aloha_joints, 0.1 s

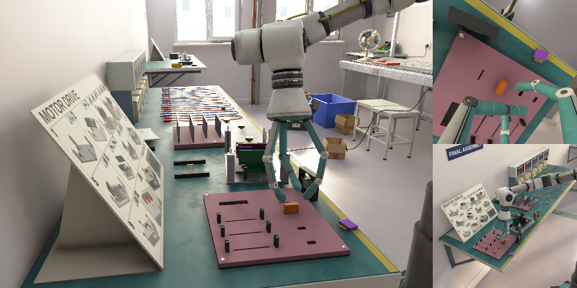R joints 64 21 -73 81 -109 78 152, 543 72 56, 3 26 -96, 13 96 26, 45, tips 0 34 176, 23 13 199, -23 14 199. Torso joints 421. Base. Camera 852 605 361, -27 -91 -32, -96 29 -1
[1.112, 0.374, -1.275, 1.411, -1.898, 1.368, 2.658, 0.26, 0.000, 0.034, 0.176, 0.023, 0.013, 0.199, -0.023, 0.014, 0.199, 0.421, 0.000, 0.000, 0.000]

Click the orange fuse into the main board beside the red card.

[1.201, 0.228, -1.352, 1.290, -1.944, 1.533, 2.732, 0.26, 0.000, 0.034, 0.176, 0.023, 0.013, 0.199, -0.023, 0.013, 0.199, 0.421, 0.000, 0.000, 0.000]
